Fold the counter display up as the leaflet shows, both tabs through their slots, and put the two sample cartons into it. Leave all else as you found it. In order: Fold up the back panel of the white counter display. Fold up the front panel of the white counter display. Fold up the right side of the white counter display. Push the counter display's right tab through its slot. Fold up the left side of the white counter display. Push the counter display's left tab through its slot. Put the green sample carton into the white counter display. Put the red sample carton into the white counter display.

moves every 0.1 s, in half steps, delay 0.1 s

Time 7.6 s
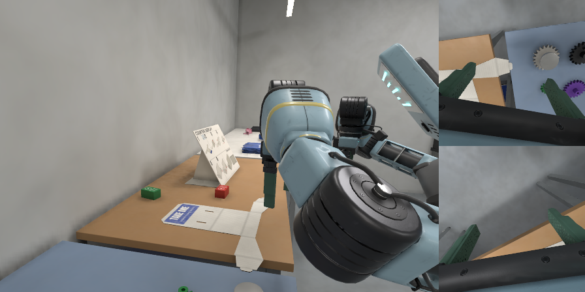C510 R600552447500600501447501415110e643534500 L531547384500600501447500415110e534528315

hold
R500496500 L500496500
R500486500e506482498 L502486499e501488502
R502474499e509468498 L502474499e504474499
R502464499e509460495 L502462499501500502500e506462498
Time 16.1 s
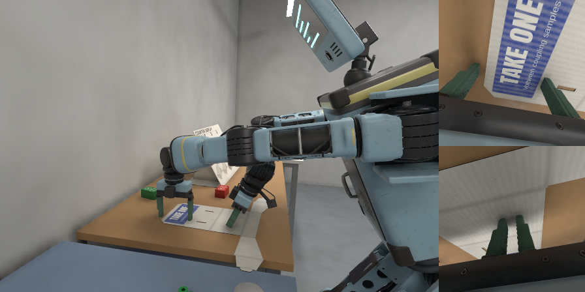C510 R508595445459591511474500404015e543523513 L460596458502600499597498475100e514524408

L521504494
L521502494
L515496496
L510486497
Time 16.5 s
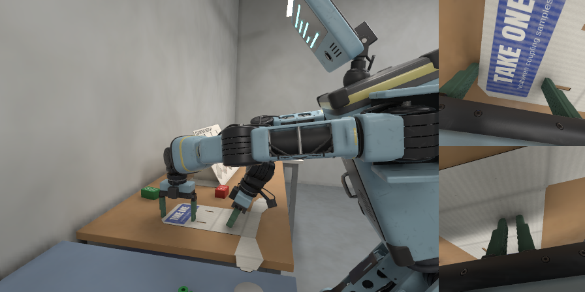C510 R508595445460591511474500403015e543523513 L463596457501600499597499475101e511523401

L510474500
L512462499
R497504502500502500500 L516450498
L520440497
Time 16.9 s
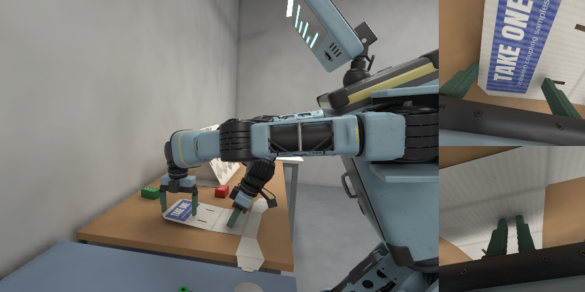C510 R508595445460591510474500403015e543523513 L464590456501600499597498475102e510519399

L522436495
L516440495e493458478
L490478503499500496500e505486516
L463520508
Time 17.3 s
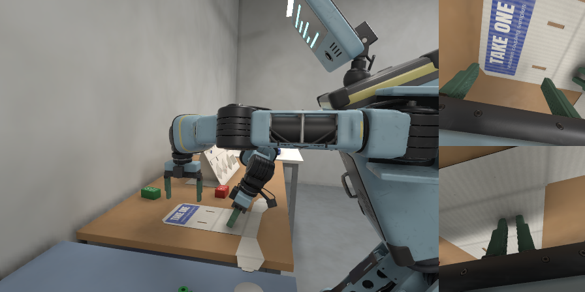C510 R508595445460591511473500404015e543523513 L468577456502600499597497475100e508511393

L465556510499500496500
L473572508500500497500
L487570506499500498500
L498556501499500498500
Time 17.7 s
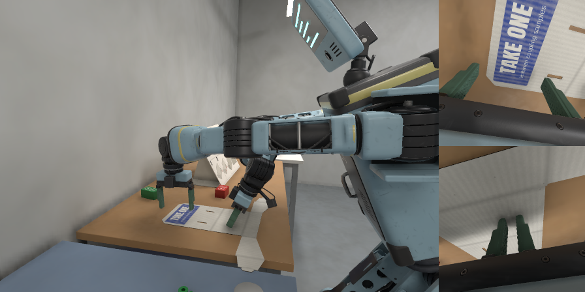C510 R508595445460591511473500404015e543523513 L461589457506600499597494475100e512519405

L508534497
L513514494
L513494494
L512480499
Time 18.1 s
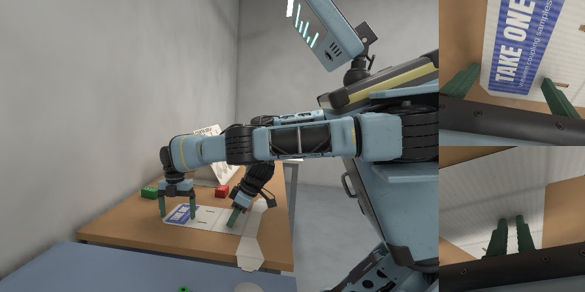C510 R508595445460591511473500404015e543523513 L463595457506600498597493475100e514523406

L509462498
L513444497
L521428494499500498500
L529420492499500496496
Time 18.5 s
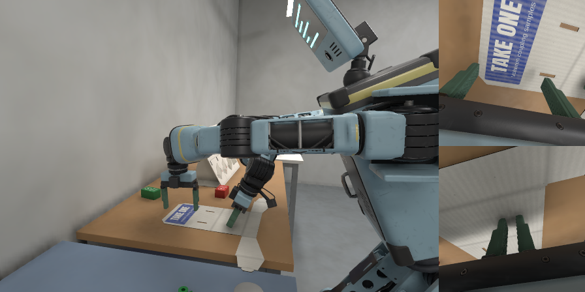C510 R508595445460591511473500404015e543523513 L466585456506600498597494475100e510517399

L538418490499500496500
L547420486499500496480
L550428486498500494500
L549440487497500490468
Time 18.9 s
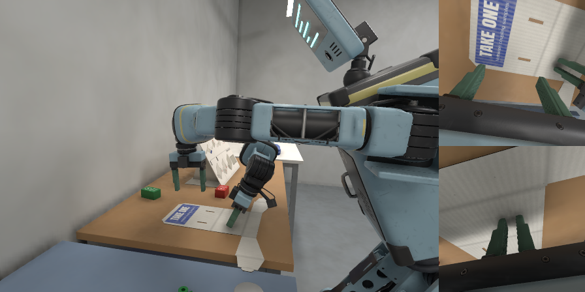C510 R508595445460591511473500404015e543523513 L475568454509600498596491475076e507506389

L547458489496500488500
L546474487497500490462
L543490489498500491500e500490477
L534502491e499492483
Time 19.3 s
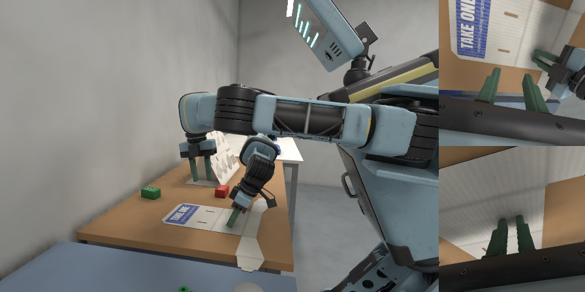C510 R508595445460591511473500404015e543523513 L485560451515599496596484475029e507501384

L521506494
hold
hold
L498500501500500500476
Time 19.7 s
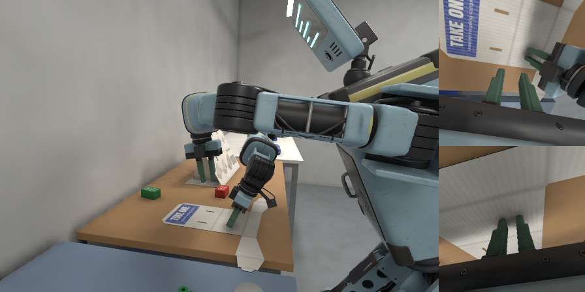C510 R508595445460591511473500404015e543523513 L489560450516599496595483475024e507500381

hold
hold
hold
L500502500
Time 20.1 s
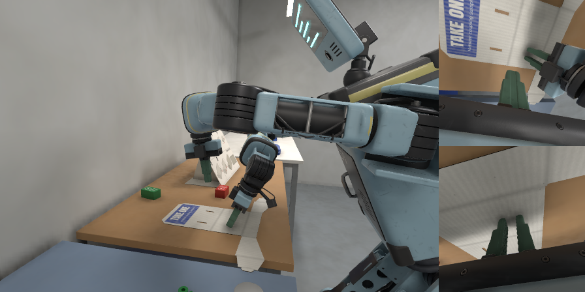C510 R508595445460591511473500404015e543523513 L489560450516599496595483475000e507500381

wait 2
L494504502500500500540
R498506501 L471528508501500502540
L446552515502500506540
L434564519502500509540
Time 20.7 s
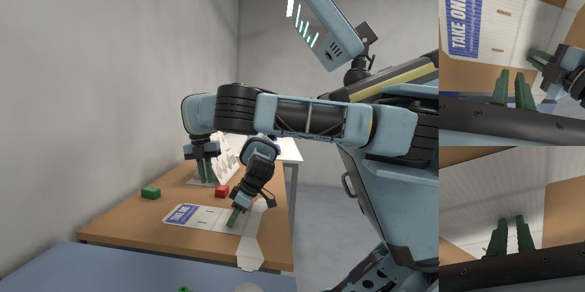C510 R508595445460591511473500404015e543523513 L487562451516599496595484475019e507501382

L432566518503500510540
L432566518503500510540
L432566518503500510538
L438564518502502509500
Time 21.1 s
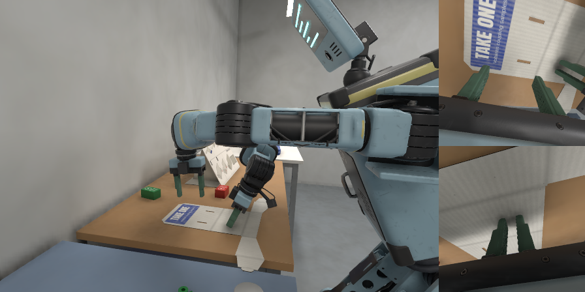C510 R508595445460591511473500404015e543523513 L472576454510599498596490475077e508510392

L446564515502502509500
L466562509502500506500
L485558504
L496544501501500504500
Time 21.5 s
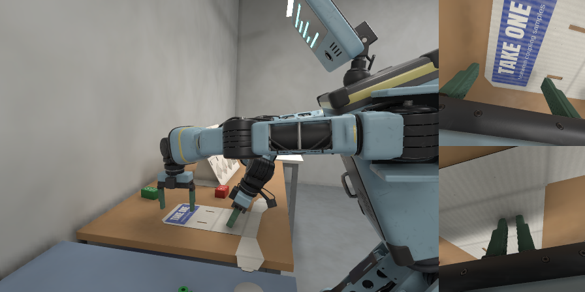C510 R508595445460591511473500404015e543523513 L462590457505600499597495474100e512520405

L498526501
L500512500
L501504502
hold
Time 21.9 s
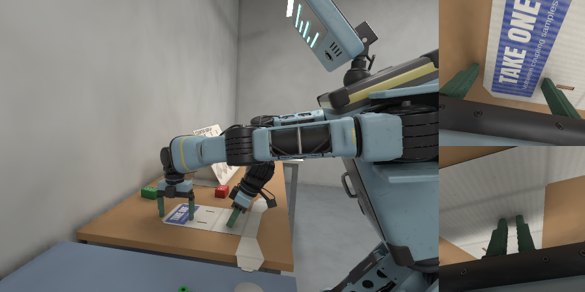C510 R508595445460591511473500404015e543523513 L461596457503600499597497475100e513523406

hold
L507502499499500496500
L514502499499500493500
L517502499
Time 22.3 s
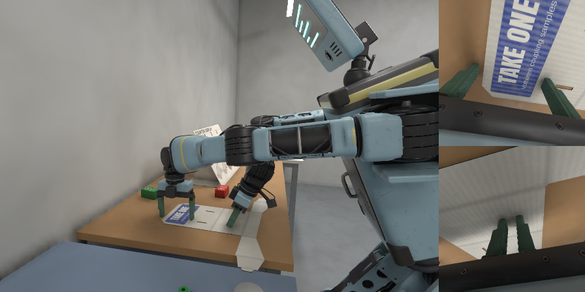C510 R508595445460591511473500404015e543523513 L462596457504600499597496475101e513523406

L516502498
L512498496
L510490497
L512478499
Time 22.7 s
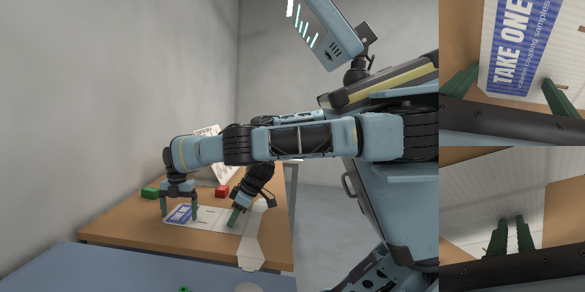C510 R508595445461591511473500404015e543523513 L464595457504600499597496475102e512522402

L513468497
L515458496
L512446496499500498500
L519434495
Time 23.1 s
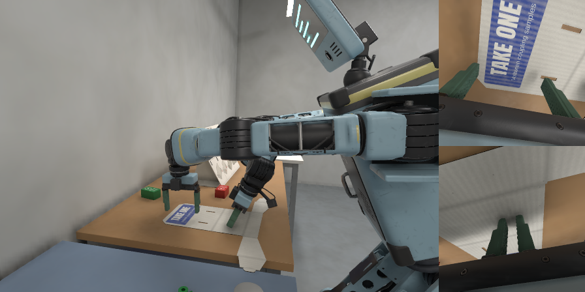C510 R508595445460591511473500404015e543523513 L467588456505600499597495475100e510518398

L524432491
L517456492
L506484498
hold
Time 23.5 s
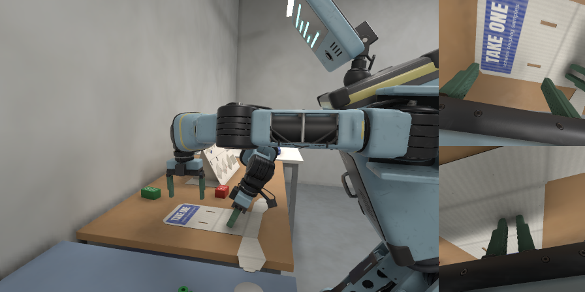C510 R508595445460591511473500404015e543523513 L471576455505600499597494474100e508510392

hold
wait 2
L498502501
L498504501
hold
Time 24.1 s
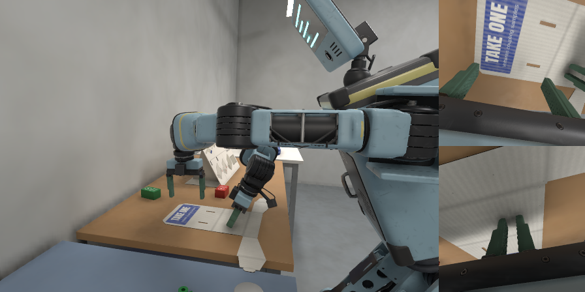C510 R508595445460591511473500404015e543523513 L471576455506600499597494474100e508510392

hold
hold
L474540505
R498504501 L453578509500498503500
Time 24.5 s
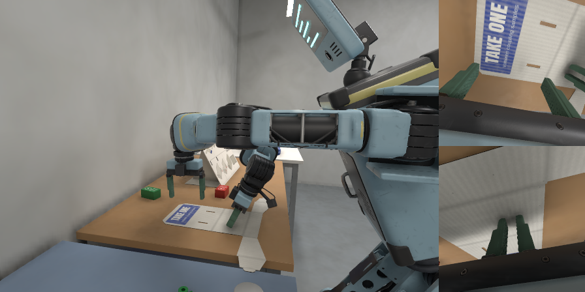C510 R508595445460591511473500404015e543523513 L470577456506600499596494474100e508510392

L462590510
L475574507
L490552503501500502500
L497528500
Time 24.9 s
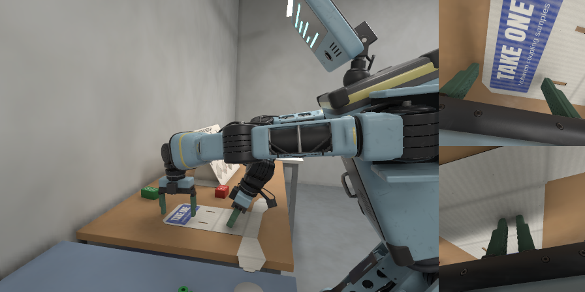C510 R508595445460591511473500404015e543523513 L463594457505600498597495475100e512521404

L503510498
L509506495
L512504496
L512504496
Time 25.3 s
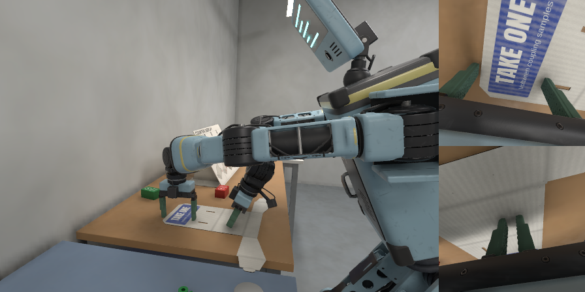C510 R508595445460591511473500404015e543523513 L463596457504600499597496475101e512523402

L509504498
hold
hold
L507500499
L507496499
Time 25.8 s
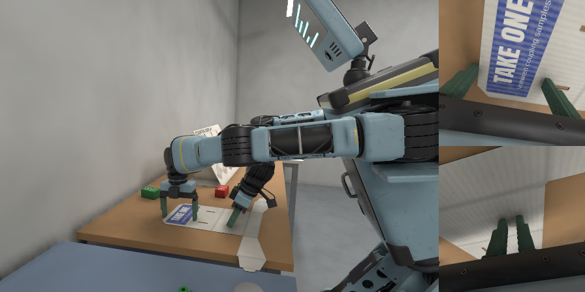C510 R508595445460591511473500404015e543523513 L464596457503600499597497475101e511523400

L507492499
L506490501
L507486499
L507484499
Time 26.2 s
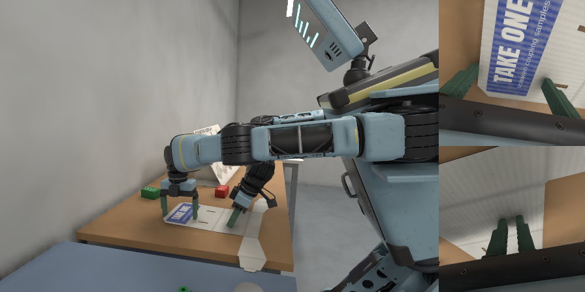C510 R508595445461591511473500404015e543523513 L464594456503600499597496475101e511522400

L507488499
hold
hold
hold
L506492501500500500500
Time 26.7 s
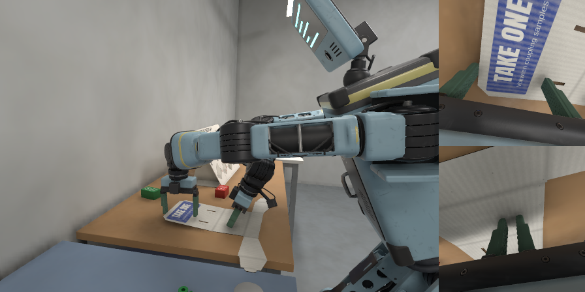C510 R508595445461591511473500404015e543523513 L465592456503600499597496476101e510520399

L507484499
L509476498
L506472498500500500500
L504470499e494474489
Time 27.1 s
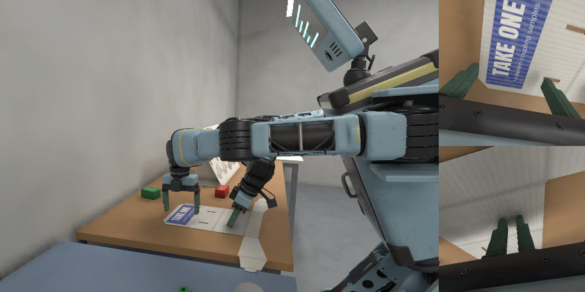C510 R508595445460591511473500404015e543523513 L466589456503600499597497475100e509518397

L507470499
L509468498
L512466496
L513466494
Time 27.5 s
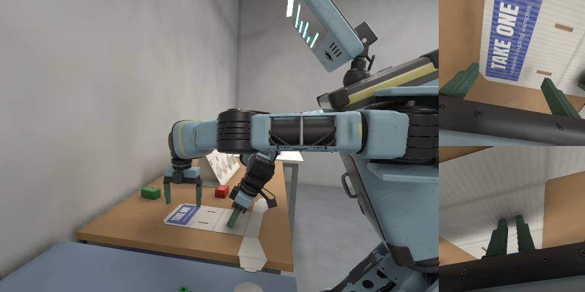C510 R508595445460591511473500404015e543523513 L468582456503600499597497476100e508513394

L513470497
L507482499
hold
hold
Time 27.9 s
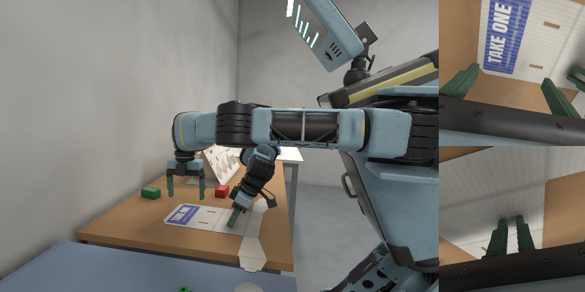C510 R508595445460591511473500404015e543523513 L470576455503600499597497476100e507509390

hold
R498502501 L479540506
L460576511500500497500
L465590510
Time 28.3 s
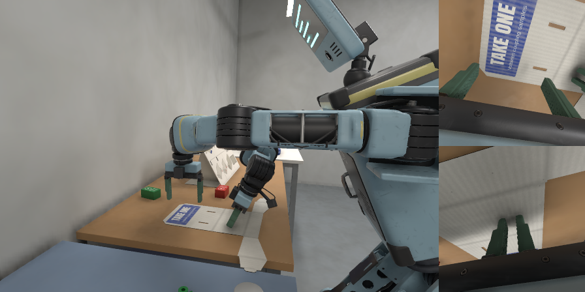C510 R508595445460591511473500404015e543523513 L467582456503600499597496476100e508511393

L477578506
L488554501498502501500
L497528500
R500502500 L504512499500500500500
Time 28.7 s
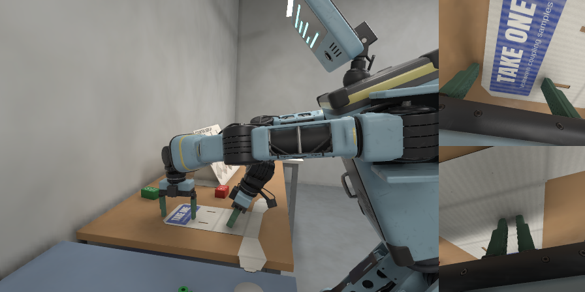C510 R508595445460591511473500404015e543523513 L463596457505600498597495475100e512522403

L509506498
L512504496
L515504496
hold
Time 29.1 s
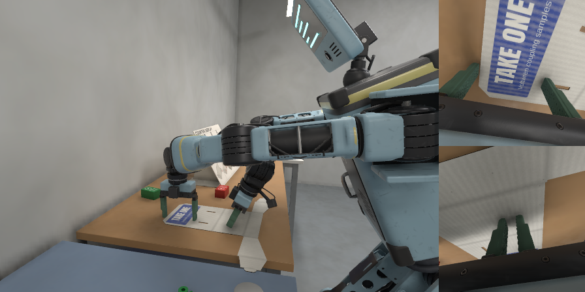C510 R508595445460591511473500404015e543523513 L464596457504600499597496475101e511522401

hold
hold
L506500498
L506496498
R498502501 L506492501
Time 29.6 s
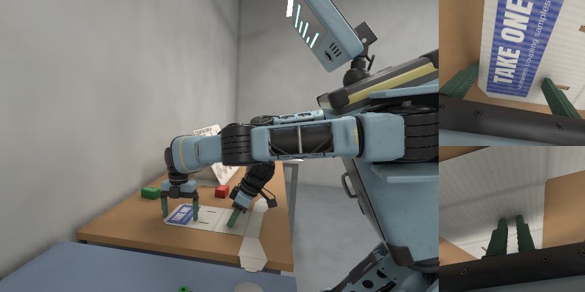C510 R508595445461591511473500404015e543523513 L465596456504600499597496475101e511522400

L506488501500500500500
L507484499501500504500
L508482497502500509500
L503478498503500513500
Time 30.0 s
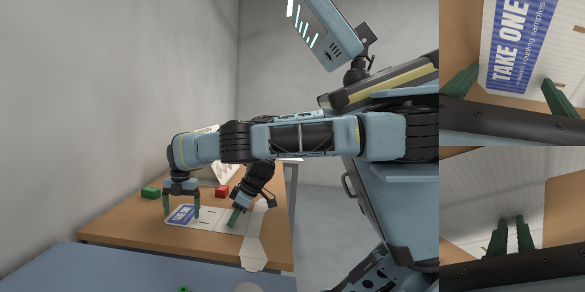C510 R508595445460591511473500404015e543523513 L466593456501600499597499475100e510520398

L506478498504500515500
L508480497505500516500
L509478498505500519500
L510478497505500519500
